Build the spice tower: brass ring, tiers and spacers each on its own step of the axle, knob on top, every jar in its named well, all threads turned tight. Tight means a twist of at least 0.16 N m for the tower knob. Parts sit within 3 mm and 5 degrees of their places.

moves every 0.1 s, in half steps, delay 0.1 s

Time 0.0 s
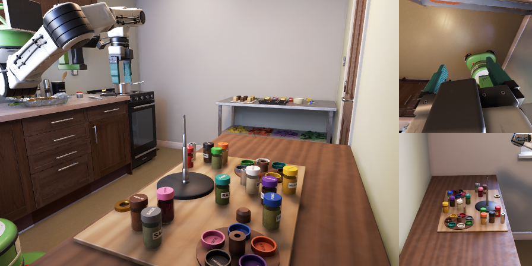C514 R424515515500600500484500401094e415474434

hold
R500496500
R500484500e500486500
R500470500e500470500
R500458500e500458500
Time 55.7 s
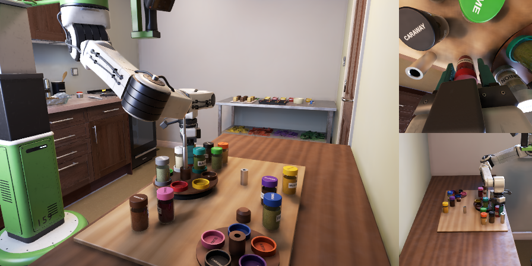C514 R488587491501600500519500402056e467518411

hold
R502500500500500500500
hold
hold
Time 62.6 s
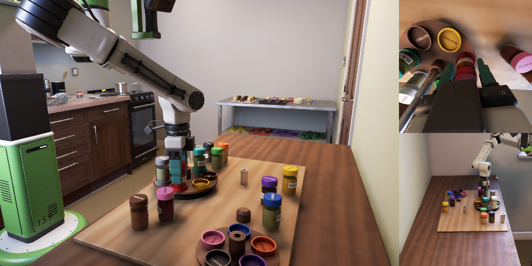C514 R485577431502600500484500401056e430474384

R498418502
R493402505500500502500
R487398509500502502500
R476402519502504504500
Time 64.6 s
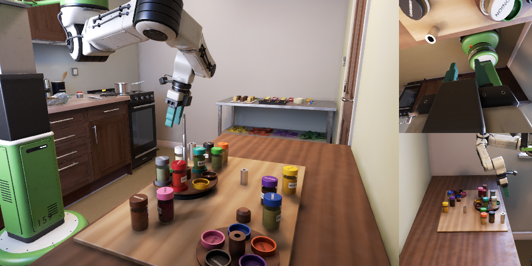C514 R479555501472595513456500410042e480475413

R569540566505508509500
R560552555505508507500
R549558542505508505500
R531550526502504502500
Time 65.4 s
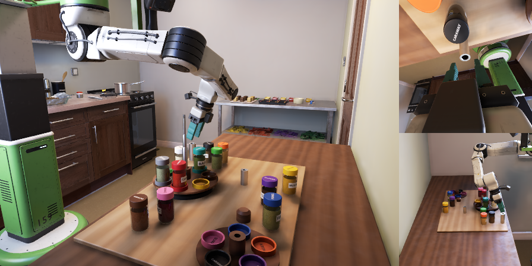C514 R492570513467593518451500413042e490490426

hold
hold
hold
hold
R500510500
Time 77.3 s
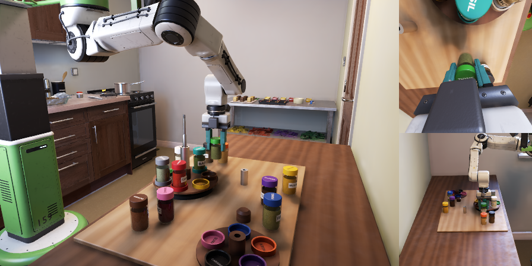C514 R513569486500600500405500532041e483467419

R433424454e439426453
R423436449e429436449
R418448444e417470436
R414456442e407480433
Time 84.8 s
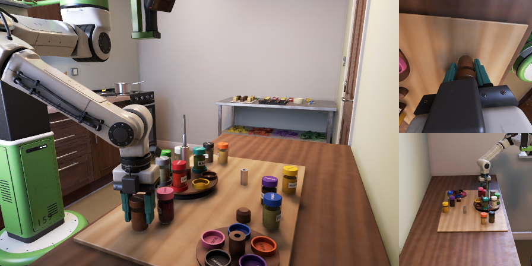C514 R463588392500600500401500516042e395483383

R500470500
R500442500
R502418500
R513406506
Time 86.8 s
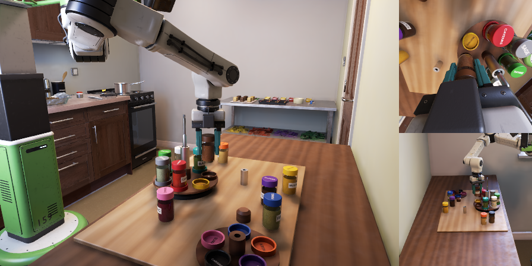C514 R506569447500600500400500499041e455475393

R500532516
R500516502
R500508500
hold
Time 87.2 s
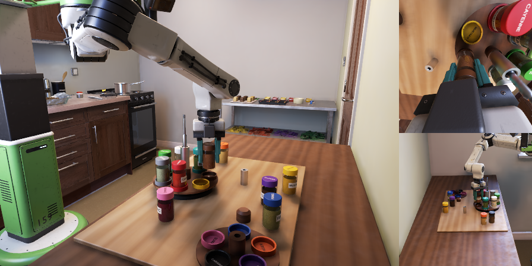C514 R506573449500600500400500499041e457478394

hold
hold
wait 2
R498510500
R498522500
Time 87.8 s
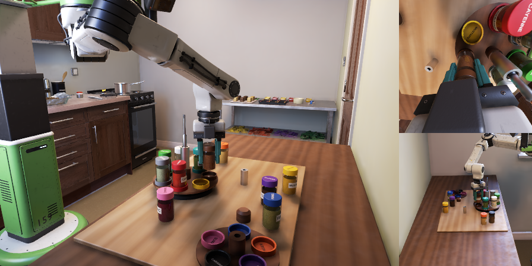C514 R506574449500600500400500499041e457479394

R500526500
R500524502
R498520500
R500516500500500500514
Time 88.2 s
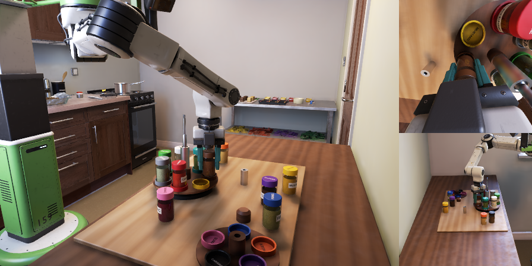C514 R506580449500600500400500499041e458482395

R500508500
hold
hold
hold
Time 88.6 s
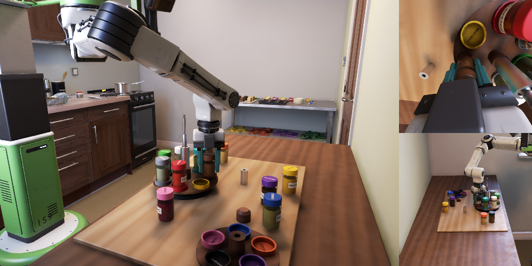C514 R506581449500600500400500499046e458483395

hold
hold
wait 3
R500486500
R500468500
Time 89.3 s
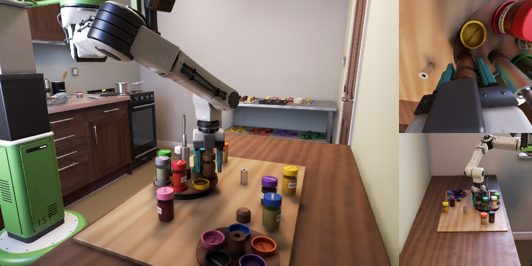C514 R506581450500600500400500499055e458482395

R502440498
R505418495500502502500
R518410482500510502500
R536418464500520500500
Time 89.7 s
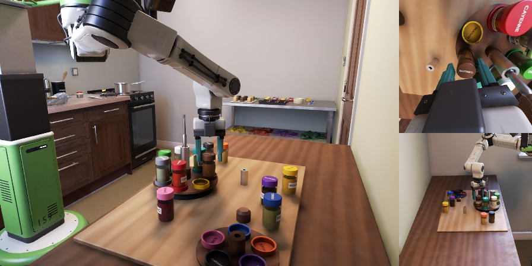C514 R507567449500600500400500500055e455472394

R558438454500528500500
R572458452500534500500
R581474457500536500500
R587484464500536500500
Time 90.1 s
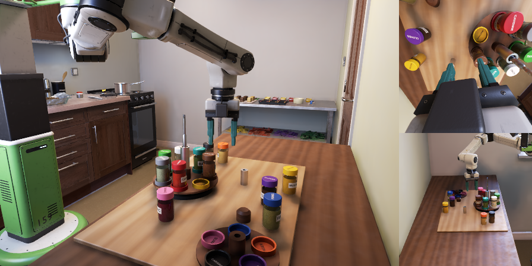C514 R520555439500600500402500522055e457469395

R592494474500538500500
R594500485498538500500
R593506493498536500500
R595510499498536498500
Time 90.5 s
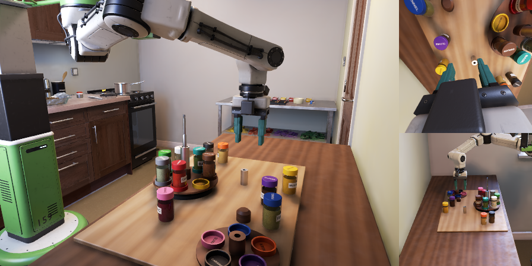C514 R540554435499600500412499548055e469473403

R594518505500536498500
R592530509500536498500
R579548509498532500500
R563560509498526500500
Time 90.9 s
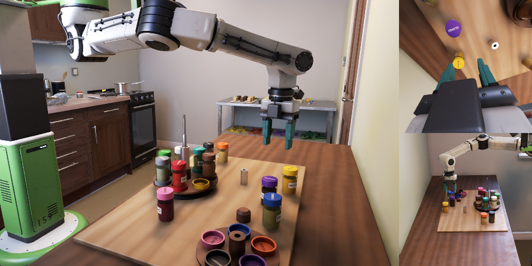C514 R559558435500600501428499569055e484481417

R538552506498514498500
R516536502
R504520500
R500510500500500500500
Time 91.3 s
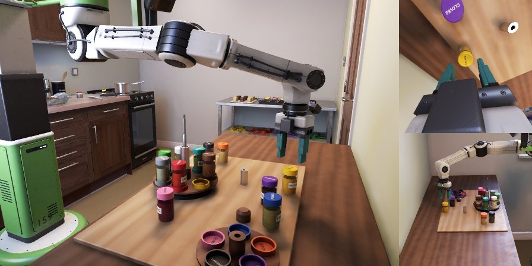C514 R567568437500600500434500575055e488488423

hold
R500500500
hold
hold
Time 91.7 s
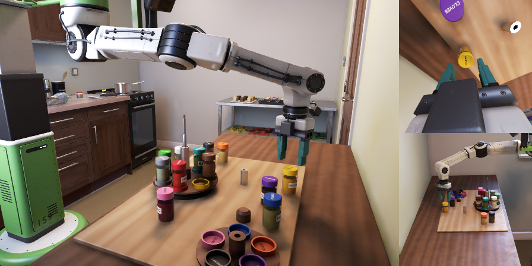C514 R567569437500600500434500575055e488488423

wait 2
R498510500
R498524500
R498542502
R500554500
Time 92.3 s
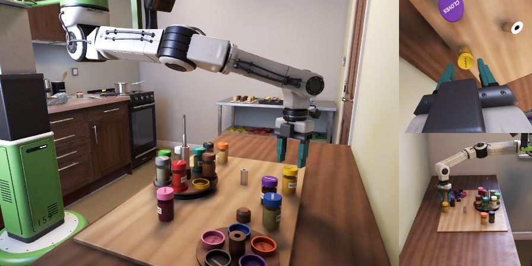C514 R566572437500600500434500575055e488491424

R500562500
R500560500
R500546500
R498530500500500498478
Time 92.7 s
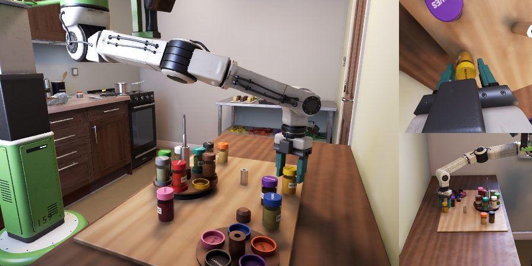C514 R566585437499600500434499575055e489499428

R500516500
R500508500
hold
hold
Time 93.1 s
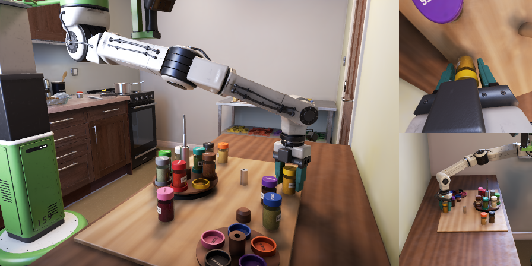C514 R566588437500600500434500575050e489501428

hold
hold
hold
hold
R500498500500500500490
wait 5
R498482500
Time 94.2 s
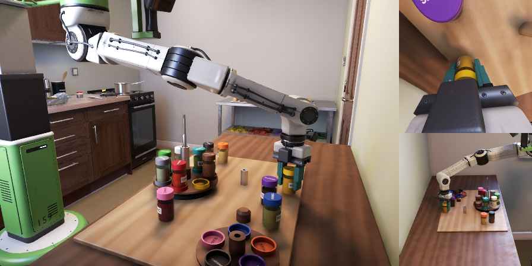C514 R566588437500600500434500575041e489501428

R498462502
R490434501
R478416499
R452412498
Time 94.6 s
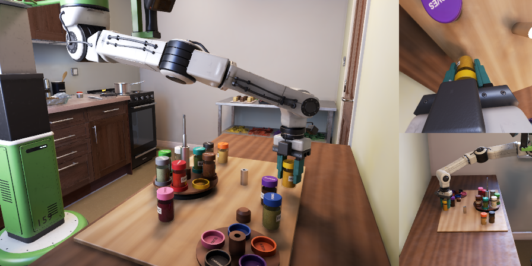C514 R564576437501600500434500575041e486492422

R424424499
R404442497
R394458496
R388472497
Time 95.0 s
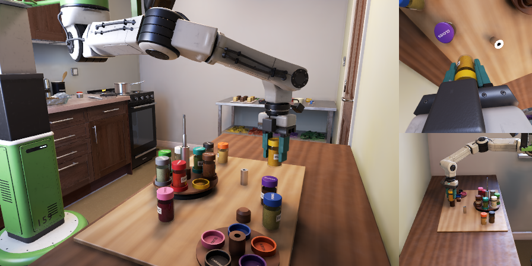C514 R549564436501600500434501575041e473478406

R385482499
R385490499
R386494497
R388504497
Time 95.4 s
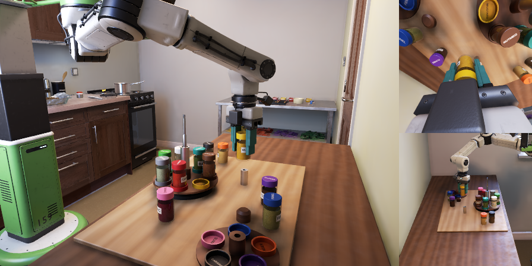C514 R525560435501600500434501575041e456470395

R390518497
R405538499
R428554500
R460552501
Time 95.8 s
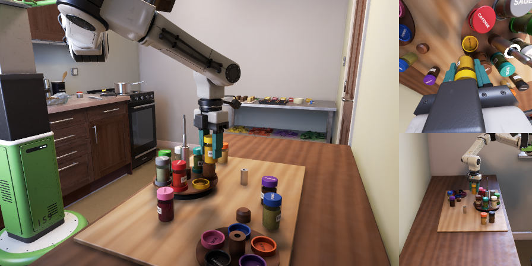C514 R503566435501600500434500575041e444471389

R484536500
R496520500
R500508500
R500502500
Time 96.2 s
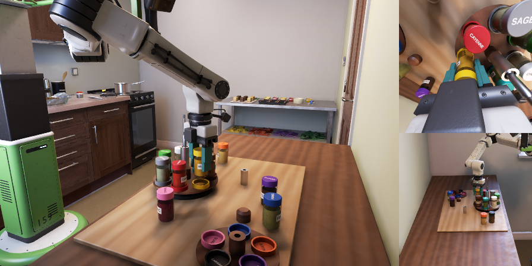C514 R500573435500600500434500575041e444474388

hold
hold
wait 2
R500510500
R500522500
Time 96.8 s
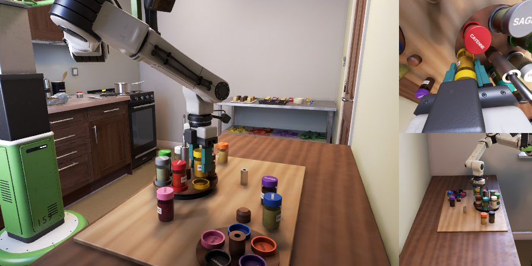C514 R500574435500600500434500575041e444474388

R500528500
R500526500
R500520500
R500516500498500500515
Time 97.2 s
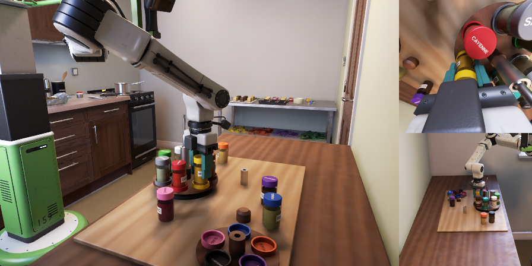C514 R500580435500600500434500575041e445478389

hold
hold
hold
hold
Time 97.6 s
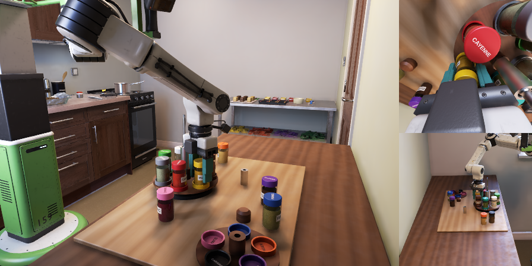C514 R500581435500600500434501575055e446479389

R498500500
hold
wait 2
R500484500
R500466500
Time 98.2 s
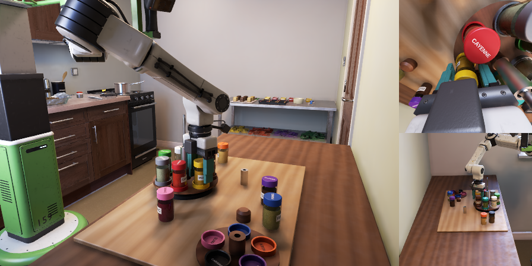C514 R500581435500600500434500575056e446478389

R498438498
R495420493502498500500
R483416474500488500500
R469428452500478500500
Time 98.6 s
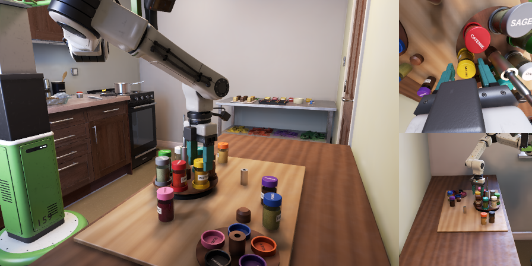C514 R498565432500600500432501573056e440467388

R462450431500470500500
R461472417500464502492
R472488408500462502500
R485498404500462500500
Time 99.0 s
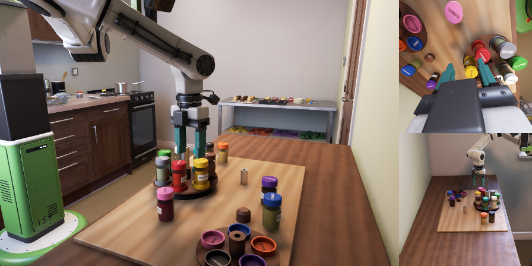C514 R491557418500600500418500557056e423462385

R501504405500462500500
R519508406500462500500
R536512412500462500500
R546516417498462500500
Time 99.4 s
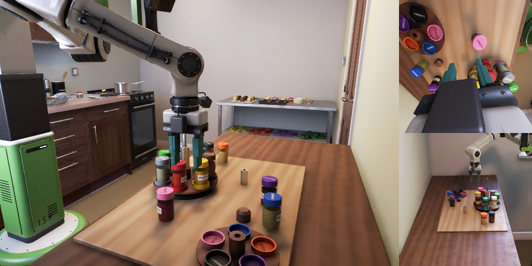C514 R493559398500600501405500532048e419468383

R557518422498462500500
R563522427498462500500
R568532431498462500500
R568540435498462500500
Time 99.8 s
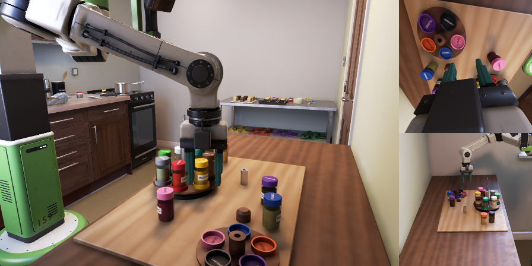C514 R507564379500600500400500501048e430477384

R563554445500466498500
R551562458500474498500
R531554475498484500500
R515536490
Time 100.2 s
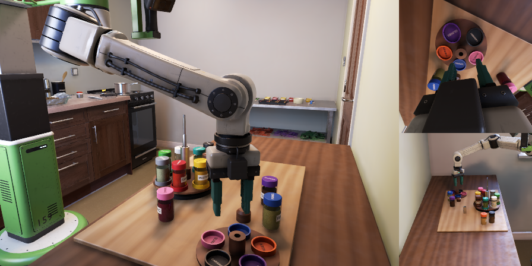C514 R517575370500600501401500483048e442489388

R506520497
R502508500
R500502502
hold
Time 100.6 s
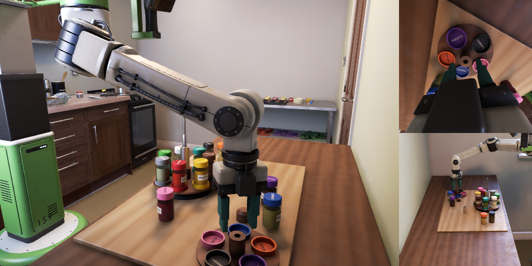C514 R518578370500600500402500482048e443491388

hold
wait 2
R500508500
R500518502
R500530502
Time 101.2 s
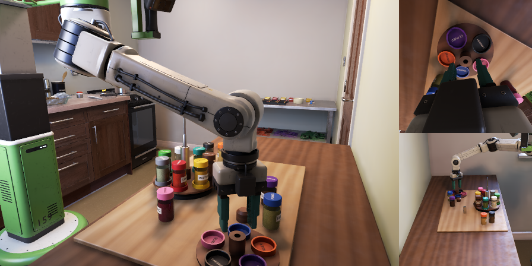C514 R518580370500600500402500482048e443492389

R500538500
R500534500
R500522502500498498477
R500510500
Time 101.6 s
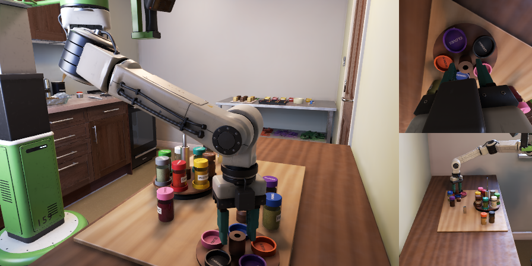C514 R518587370500600500402500481048e445496390

R500506500500500500500
hold
hold
hold
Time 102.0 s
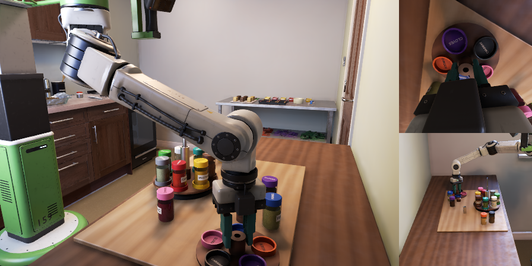C514 R518588370500600500402500481033e445497390

R500486500
R500466500
R498436504500504500490
R495414509500510500500
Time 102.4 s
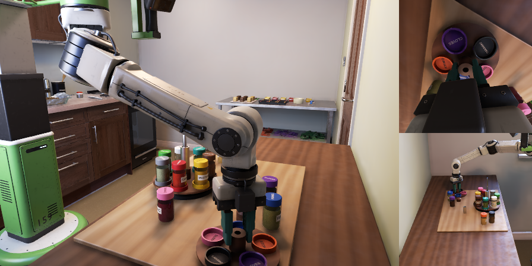C514 R518581370500600500402500482033e443492388

R491406523500520500500
R486410535500530500500
R483424542500536500500
R483440544502538500500
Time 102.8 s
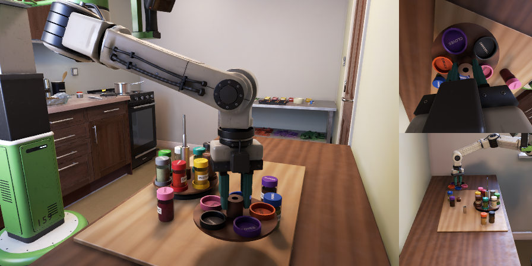C514 R516565375501600499400501499033e437479386

R483452544502538500500
R483456544502536500500
R483460542500538500500
R485464545500538500500
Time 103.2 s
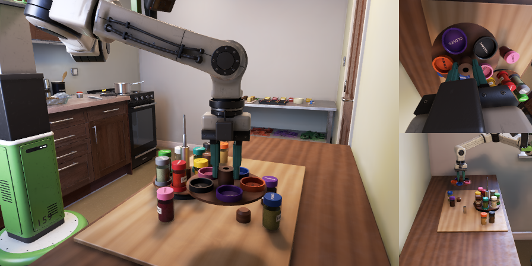C514 R512554386501600500405501530033e433470385

R485466545500538500500
R483468542502538500500
R483470542502538500500
R483470544500536502500
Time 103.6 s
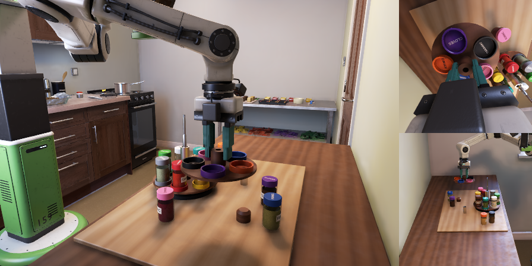C514 R508547395501600500417501555033e430463386

R483468544500536502500
R483468544502538500500
R483468542500538500500
R483468542500538500500
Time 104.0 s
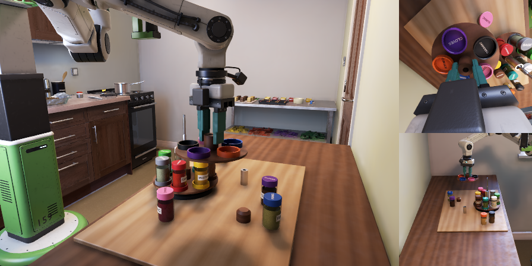C514 R505541404500600499435500576033e428455387

R483468544500538500500e489478505
R483470544500538500500e488492501
R483470544502538500500e488504497
R483468542502538500500e490500499
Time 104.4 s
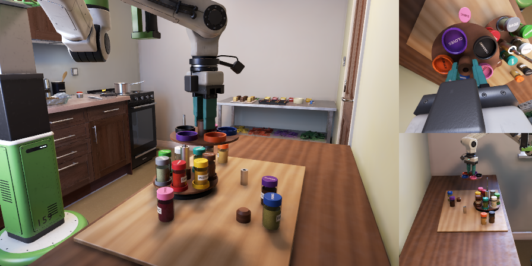C514 R501534414500600500459500591033e426452388

R483468542500538500500e494494501
R483470544500538500500e494498499
R483470544500538500500e496504498
R483470542500536500500e500508498
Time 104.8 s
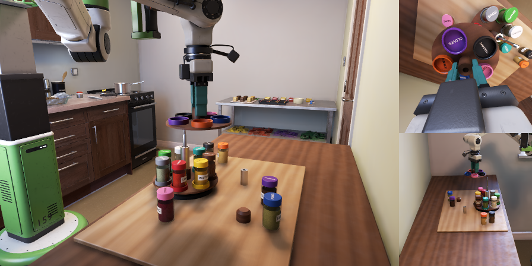C514 R498528422500600500483500598033e424452388

R485468543500536500500e502496502
R483470544502538500500e504498502
R483470544502538502500e508502501
R483472544500538502500e508492503
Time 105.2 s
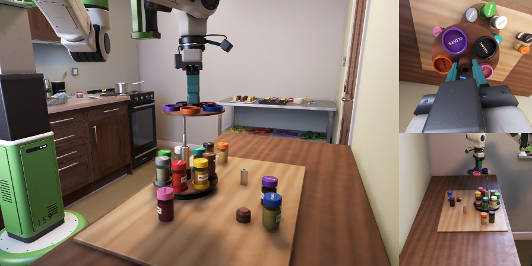C514 R494521432500600500514500599033e425452388

R483476544500538500500e507488505
R483480544500538500500e510504499
R483486542500538500500
R483496542500536500500
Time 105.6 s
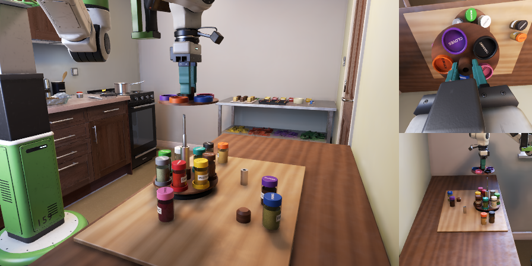C514 R491517441500600500538500593033e427451389

R485512541500534500500
R488528535502530500500e522518499
R491532521502518500500e518544488
R495528507500508500500e513540489
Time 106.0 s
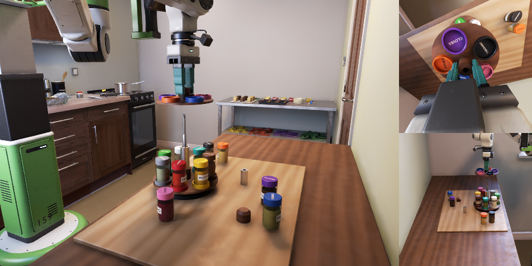C514 R488521448500600500558500581033e431454389

R500518502
R500508502
hold
hold
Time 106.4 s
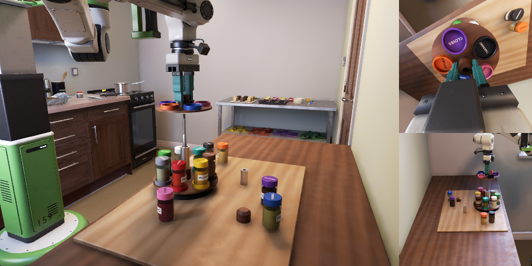C514 R487525449500600500560500580033e433456388

hold
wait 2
R500512500
R500526500
R500532500
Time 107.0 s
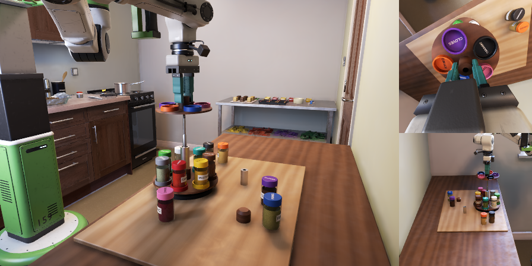C514 R488528449500600500559500580033e433458388

R500536500
R500550500
R500564500
R500560500
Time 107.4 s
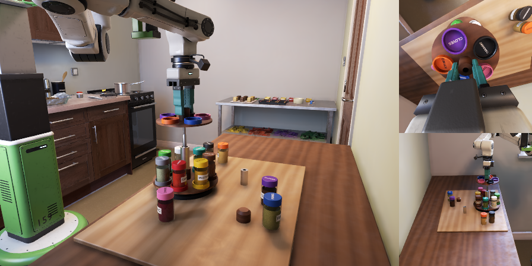C514 R488540449500600500559500580033e435464387

R500546500
R500536500
R500532500
R498534502
